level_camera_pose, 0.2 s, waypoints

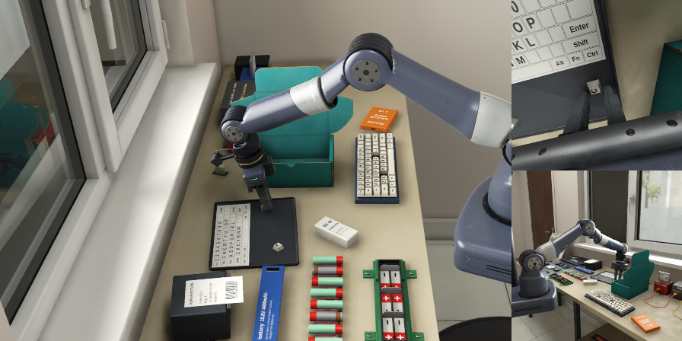R -61 1032 1449, 22 98 1, -3 0 100, 23. Base. Camera 1057, -5 54 84, 100 9 0
R485758612522598501497500600023 B500500500

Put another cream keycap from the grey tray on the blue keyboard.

R484758612
